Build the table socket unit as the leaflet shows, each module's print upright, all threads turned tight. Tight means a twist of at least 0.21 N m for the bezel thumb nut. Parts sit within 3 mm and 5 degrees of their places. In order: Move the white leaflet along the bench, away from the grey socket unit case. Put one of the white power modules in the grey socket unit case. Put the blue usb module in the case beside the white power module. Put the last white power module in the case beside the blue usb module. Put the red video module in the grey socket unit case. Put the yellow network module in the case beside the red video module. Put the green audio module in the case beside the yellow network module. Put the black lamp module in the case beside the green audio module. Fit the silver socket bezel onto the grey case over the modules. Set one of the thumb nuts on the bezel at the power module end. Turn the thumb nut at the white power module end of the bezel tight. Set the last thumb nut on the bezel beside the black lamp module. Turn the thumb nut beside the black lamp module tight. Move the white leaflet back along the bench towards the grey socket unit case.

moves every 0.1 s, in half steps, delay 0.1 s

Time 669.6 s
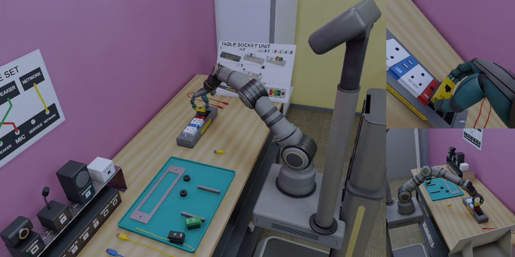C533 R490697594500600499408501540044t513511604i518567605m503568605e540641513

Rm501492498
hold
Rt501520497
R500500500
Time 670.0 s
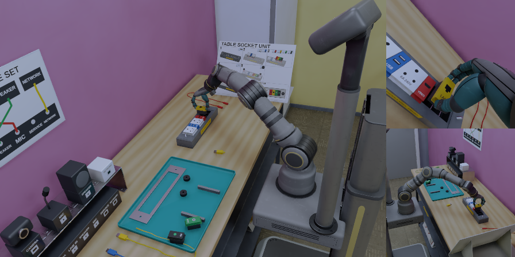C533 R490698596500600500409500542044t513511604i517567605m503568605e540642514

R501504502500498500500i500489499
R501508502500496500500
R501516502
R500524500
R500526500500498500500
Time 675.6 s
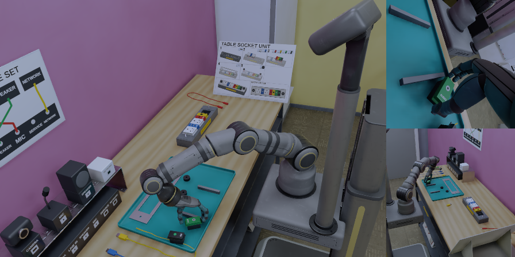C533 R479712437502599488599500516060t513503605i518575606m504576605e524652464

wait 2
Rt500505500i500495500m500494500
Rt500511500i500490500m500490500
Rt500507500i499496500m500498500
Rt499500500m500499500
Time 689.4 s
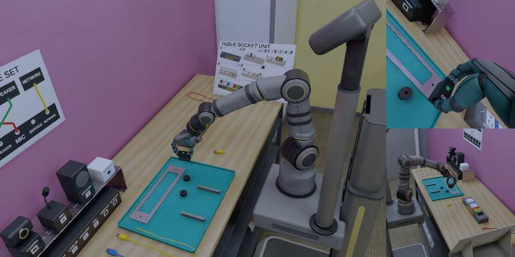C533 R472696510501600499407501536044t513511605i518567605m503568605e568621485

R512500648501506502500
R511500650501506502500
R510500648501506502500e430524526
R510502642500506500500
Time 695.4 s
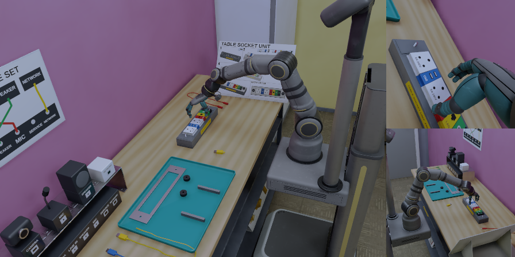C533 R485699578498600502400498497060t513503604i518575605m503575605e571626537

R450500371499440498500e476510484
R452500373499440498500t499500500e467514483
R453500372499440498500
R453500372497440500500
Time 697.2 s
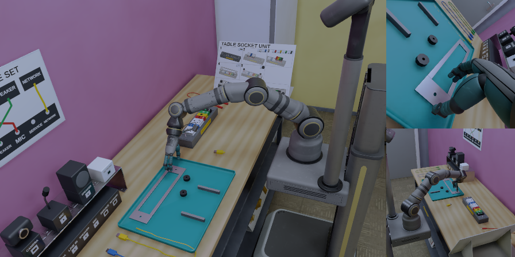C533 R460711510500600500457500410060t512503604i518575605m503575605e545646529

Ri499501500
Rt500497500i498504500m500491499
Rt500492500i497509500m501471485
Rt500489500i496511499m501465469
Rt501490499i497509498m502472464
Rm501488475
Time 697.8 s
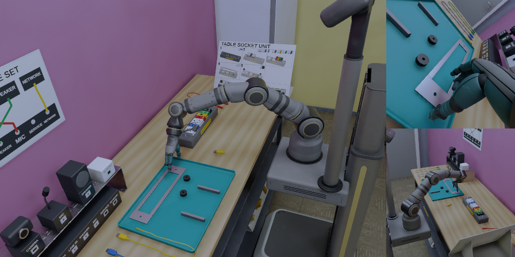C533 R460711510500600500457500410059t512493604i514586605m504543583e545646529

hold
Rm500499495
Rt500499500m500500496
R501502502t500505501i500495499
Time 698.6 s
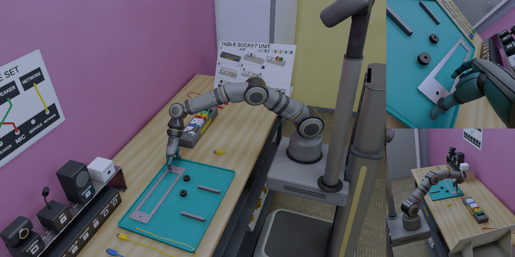C533 R461712510500600500457500410046t513496602i513574599m505536563e545646529

R501520502i500497496e495508494
R501520502
R501518502t500497492i500499499
R501516502t500500494
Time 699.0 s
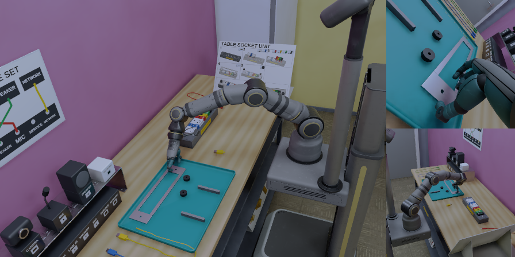C533 R461716510500600500457500410032t513508598i513569592m505536563e544647529

R500516503t500503495
R500514503t500502501i500497500m500500499
R501514502t500500499i500500499
R501512502t500501498i500501500
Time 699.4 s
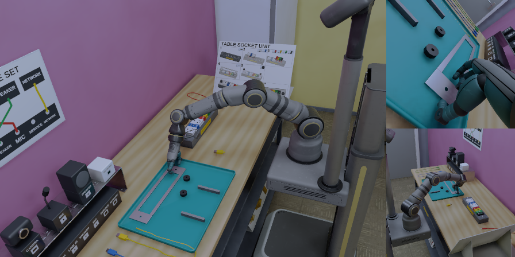C533 R461719510500600500457500410031t513509593i513569592m505536563e544648529

R501510502
R500508500m500500501
hold
R500502500
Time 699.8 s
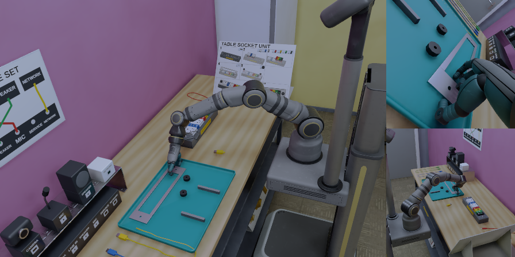C533 R461721510500600500457500410031t513509591i513569591m505536562e543649529

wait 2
Rt501506500i501494500
Rt501511500i501489500
Rt501512500i501488500
Rt501507500i500497500
Rt500502499i500497499m500500498
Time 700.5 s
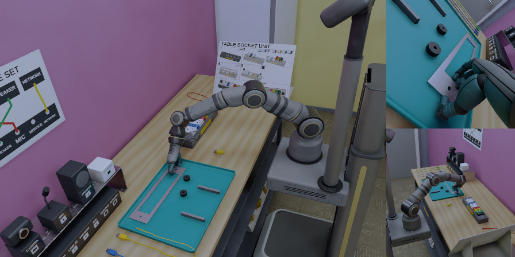C533 R461722510500600500457500410022t513515591i513563592m505536563e543649529

Rt500501498i501498498m500500497
R501498502502500499500
R501492502503500497500t500503499i500496499m500500498
R501484502506500498500
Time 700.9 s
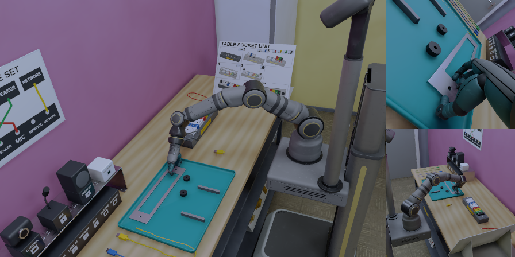C533 R461722510500600500457500410022t513515590i514564591m505537560e543649529

R500478500507500496500
R500474500507500496500t501505499i501495499m500500499
R501476502507500496500
R504480507507500496500t500506499i501493499m500500499
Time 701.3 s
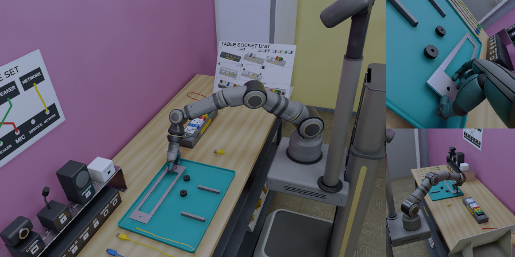C533 R461718510502600504457505410022t513515590i514563591m505537559e543649527

R509486513
R515492521502502499500t500508498i501492498m500500499
R522496531t500509498i501491497m500500498
R527496538500504500500
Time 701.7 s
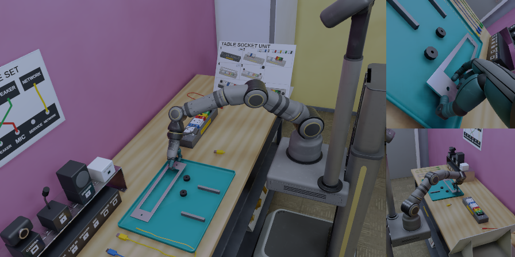C533 R462716511504600507457508410021t514515591i514563592m505537558e545647527

R529498541t501511497i502490496
R526498536
R519500528500502500500t501512497i502488496m500501499
R513504518498502501500
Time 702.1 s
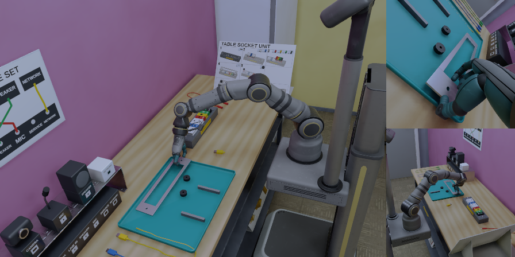C533 R467716519504600507455508411021t514516591i514563592m505537556e548643530

R506510510496500501500t500513496i501487495
R502512506496500501500
Rt501514495i502486494m500500499
R501502502498500501500
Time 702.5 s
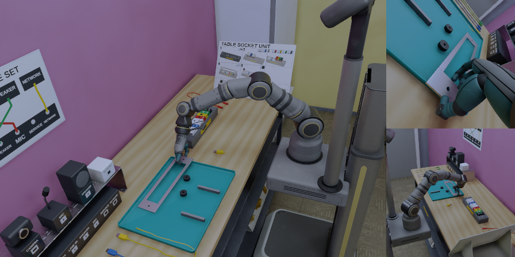C533 R469717521503600505454506411022t513516591i513563592m505538556e549642531

Rt502516495i503485494m500500498
hold
Rt501517494i503484493
Rt500509498i501491497
Rt499500500i499500500m500500501
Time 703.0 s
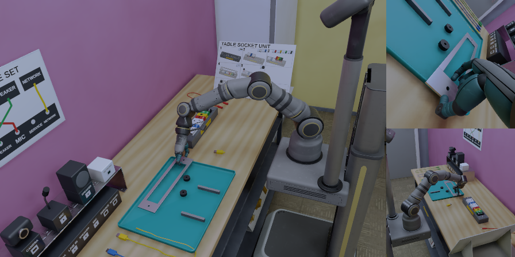C533 R469718521503600505454505411022t514516591i514563592m505538554e549642531

Rt499499500i499501500
Rt499498500i499502500
Rt500497500i500503500
Rt498494500i499506500m500499503
Rm500500505
Rt499497500m500499506
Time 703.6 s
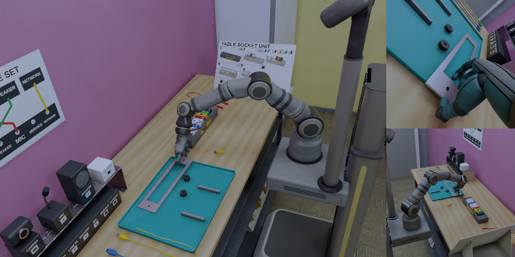C533 R469718521503600505454506411028t512511591i513567592m505537556e549642531

Rt501499499
Rm500500503
R501496502t501500500
R501490502
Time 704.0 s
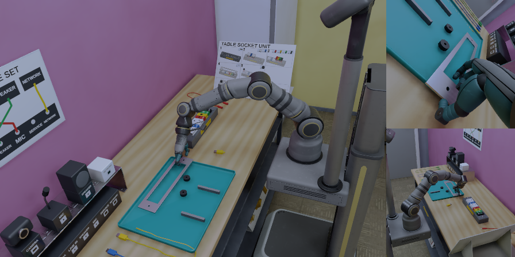C533 R469718521503600505454506411030t513510591i513569592m505536561e549642531

R501476502
R500462500
R500462500
hold
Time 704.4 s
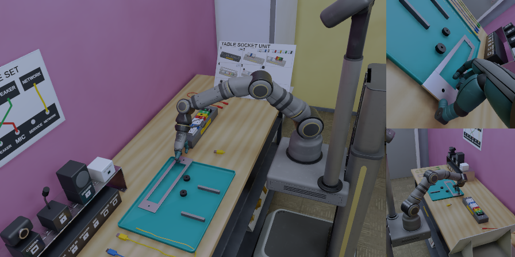C533 R469713521503600505454506411031t513510591i513569592m505537562e550641531

R501492502
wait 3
Ri500501501m500500501
Rt501497506i500505507m500500510
Rt502490511i502512512m499508527
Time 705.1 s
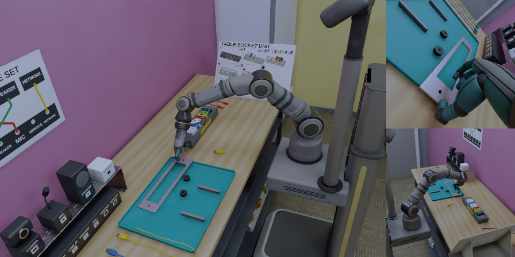C533 R469711521503600505454506411031t513510591i513570592m505537562e551640531

Rt500484511i504515510m498533539
Rt500484507i504511506m499550532
Rt501490502i504505502m500538516
Rt499496500i502503500m500523502
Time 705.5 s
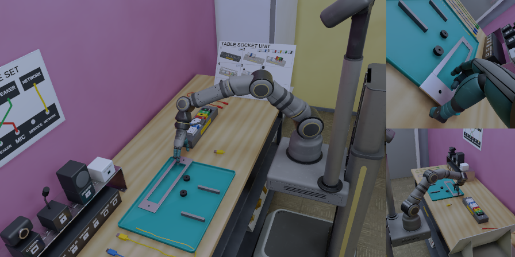C533 R469711521503600505454506411068t514494604i516586604m503564603e551640531

Rt499498500m500511500
Rm500507500
hold
R500486503
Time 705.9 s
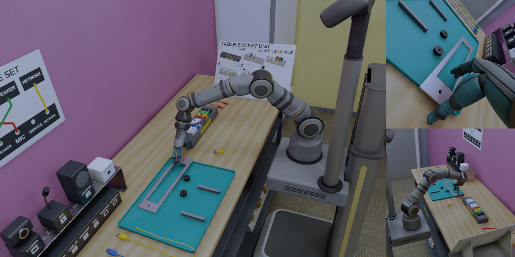C533 R469711521503600505454506411081t513489603i518588605m504588606e551640531

R498458501
R494438490500518500500
R483438465498554501500
R473456444497584503500e541464446
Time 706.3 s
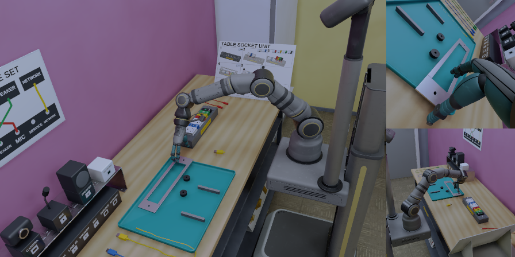C533 R468707521503600505454506411081t513489603i518588605m504589606e552639531

R467476436497598503500
R468490438498598504500
R469498442498592504500
R472500445500586506500
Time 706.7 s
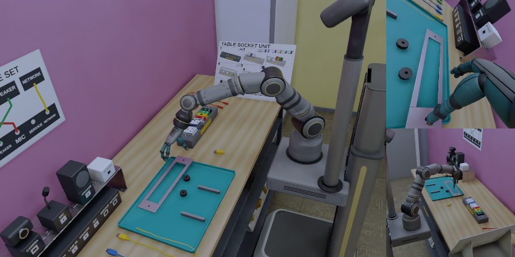C533 R463699509504600502412504453081t513489603i518588605m504589606e559634520

R471500448501582504500
R470502447501582504500
R469506445501586504500
R474518448501578504500
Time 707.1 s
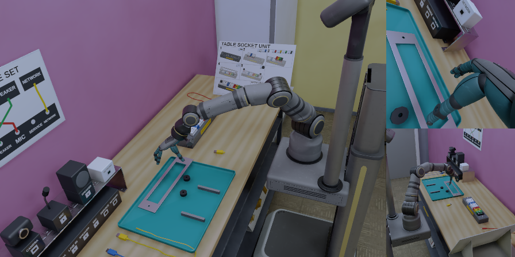C533 R458700500502600500400502499081t513489603i518588605m504589606e560638504

R482538463501558504500e480576433
R490544479501534502500
R496530493501514502500
hold
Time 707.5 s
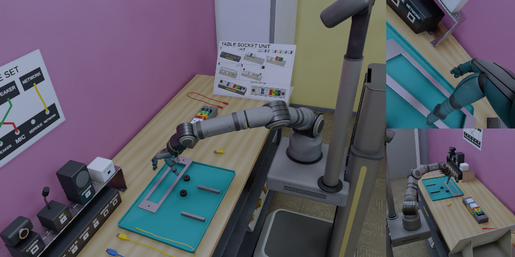C533 R453705491500600500410500545081t513489603i518588605m504589606e556651491

hold
hold
R500500503
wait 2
R500500503
hold
R500498503
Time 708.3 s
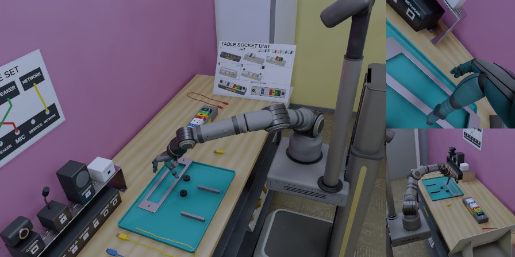C533 R453707491500600501411500546081t513489603i518588605m504589606e556652490

R500498503
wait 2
R501516502502500499500
R501532502504500499500
R501540502506500498500
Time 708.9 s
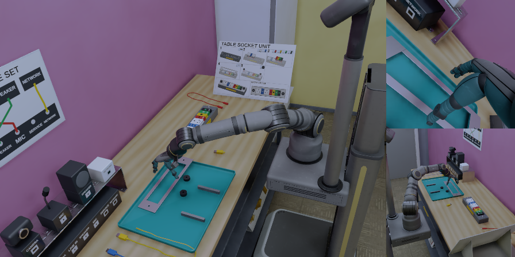C533 R453709491500600501411500546081t513489603i518588605m504589606e555653490

R500538500504500499500
R500534500503500500500
R501530502
R501518502
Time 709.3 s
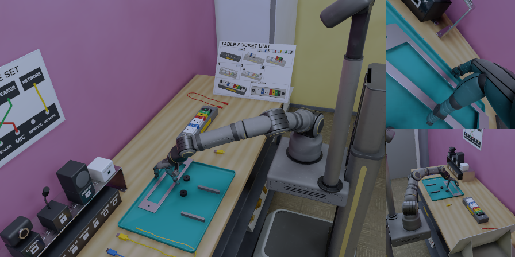C533 R453715491501600504411499546081t513489603i518588605m504589606e555656488

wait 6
R501498502
hold
hold
hold
Rt499507502i500494501m500495500
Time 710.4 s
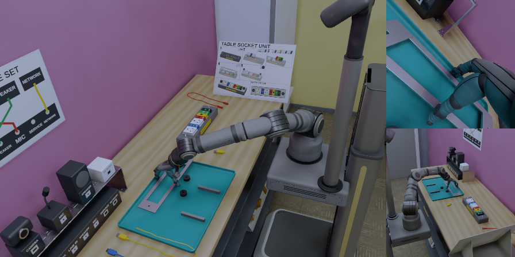C533 R453717491501600504411499546081t513489603i518588605m504589606e555657488

Rt499512502i500490501m500489500
Rt500506502i500498501m500499500
Rt500514502i500493501m500499500
Rt501529502i500483502m500495500
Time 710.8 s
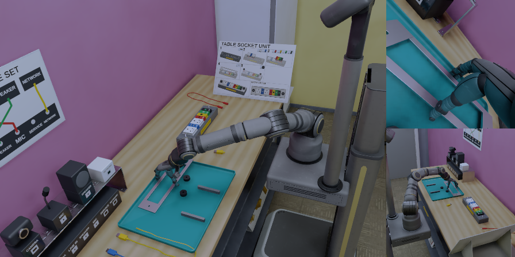C533 R453717491501600504411499546075t513496605i518584606m504584606e555657488

Rt501537499i499474502m500489501
Rt502536499
Rt502539497i499474500m500490500
R501496502
R501482502
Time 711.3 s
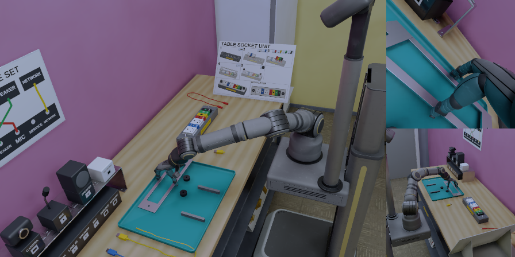C533 R453717491500600504411498546070t512498606i517581607m504582606e555657488

R500460503
R500440503
R501430504
R502426509
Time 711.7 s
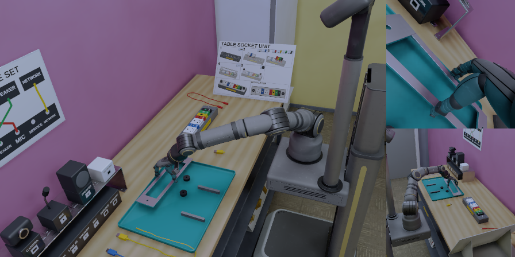C533 R453711491501600504411499546070t513499606i517582606m504582606e555655489

R511438538
R526456580
R541476615497498500500
R546490631
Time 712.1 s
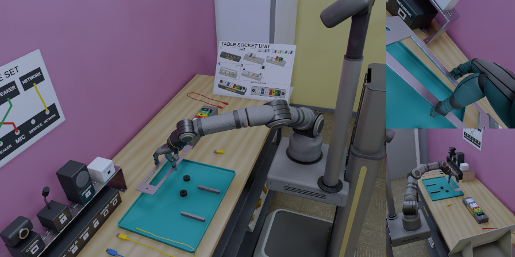C533 R455700497500600504411498546070t513500606i517582606m504583606e558648492

R548496633e532444544
R546498634500498500500e527452548
R548498636t502537497i500472500m500489499
R548500636499498498500
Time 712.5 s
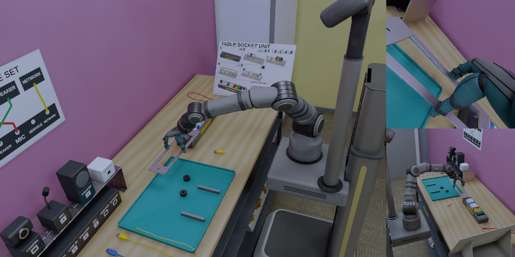C533 R463699519500600503411499545070t513500606i517582606m504583606e565636501

R546498634
R546498634497498500500
R546498634
R546498634
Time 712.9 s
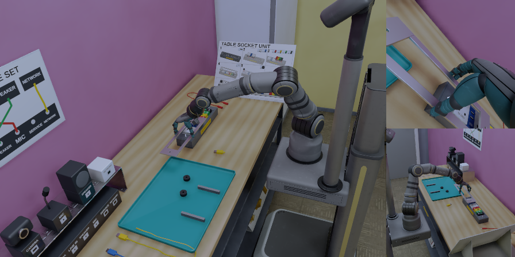C533 R471699544501600502410500544070t512499606i518581606m504582605e568629514

R546498634
R546502634497500500500
R540510618
R531520589498498501500
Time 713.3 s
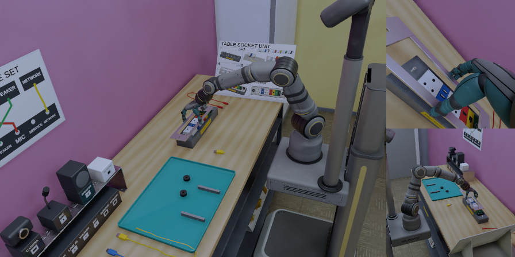C533 R481699572500600501410500543070t512499606i518581606m504582605e570626526

R520522554
hold
R502502509
hold
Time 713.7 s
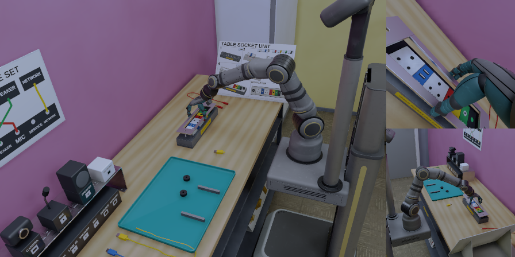C533 R485703584500600500409500542070t512499606i518581606m504582605e568627532

hold
R501506502503502497500
R500510503507502496500
R500512503
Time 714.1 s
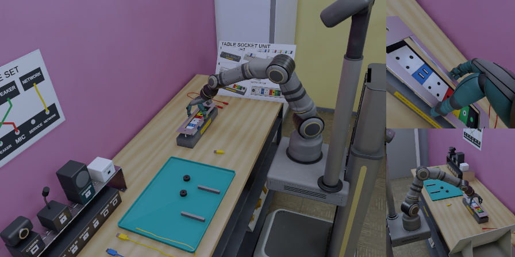C533 R485703585500600500409500542070t512499606i518581606m504582605e568627532

hold
R500504500
hold
R502502499
